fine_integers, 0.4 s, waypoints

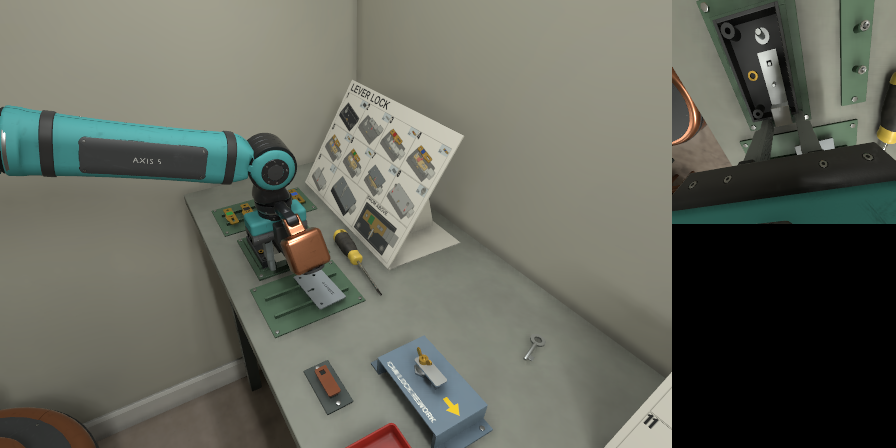R 670 -393 25, 0 0 -100, 89 -46 0, 31. Camera 189 -865 574, 68 47 -57, 56 -83 -2
67022,-39346,2501,26851,16240,-18,3106

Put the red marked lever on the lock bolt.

67610,-38654,4895,26830,16238,-28,3106
